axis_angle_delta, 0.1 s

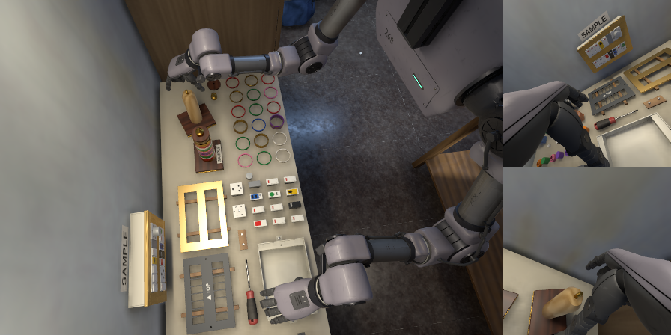R 541 -355 234, -2 -3 -100, 91 -41 0, 71, tips 15 -12 123, 26 105 124, 5 43 74, -11 40 66, -27 38 60. L 433 359 258, 0 0 -100, -100 0 0, 96, tips 15 12 123, 26 -105 124, 5 -106 125, -16 -106 122, -40 -102 103. Base. Camera 505 304 1062, -11 -34 -93, -95 30 0

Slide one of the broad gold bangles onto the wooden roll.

right position: -0.5 1.0 0.2; rotation: 0.53 0.03 0.85 3.0; gripper: 6.6; thumb: 0.0 0.3 0.1; index: -0.1 -0.8 0.1; middle: 0.0 0.0 0.0; ring: 0.0 0.0 0.1; little: 0.0 0.0 0.0
